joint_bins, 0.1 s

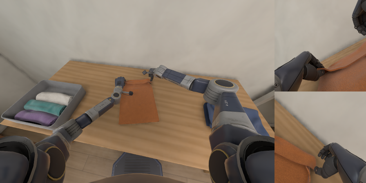R joints 23 76 -99 58 48 -38 55, 708 -119 858, 15 7 -99, 99 5 16, 34, tips 15 22 125, 21 71 125, 4 71 126, -13 72 122, -28 74 109. L joints 33 40 -83 66 -56 -32 108, 688 115 834, 70 -10 -71, -71 -2 -70, 0, tips 16 -39 125, 22 -50 126, 4 -51 127, -13 -47 122, -27 -49 109. Torso joints 570. Base. Head 0 52. Camera 110 0 1424, 62 0 -79, 0 -100 0

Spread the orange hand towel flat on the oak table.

134 123 125 137 99 133 146 96 128 128 128 128 128 128 128 128 128 128 128 128 128 128 128 128 128 128 127 126 128 130 0 128 128 128 128 128 128 128 128 128 128 128 128 128 128 128 129 128 128 128 128 128
